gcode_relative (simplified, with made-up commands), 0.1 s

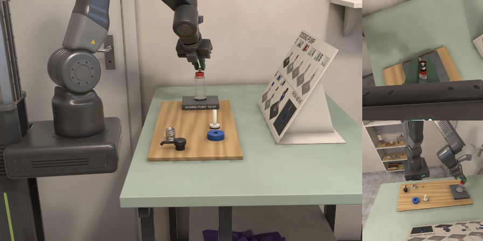R 445 294 155, 25 61 -75, 92 -39 -1, 12. Camera 279 -1280 475, 6 95 -31, 100 -7 -3

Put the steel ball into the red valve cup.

G91 G1 X-0.1 Y-0.1 Z-1.9 A0.0 B0.0 C0.0 S9.3
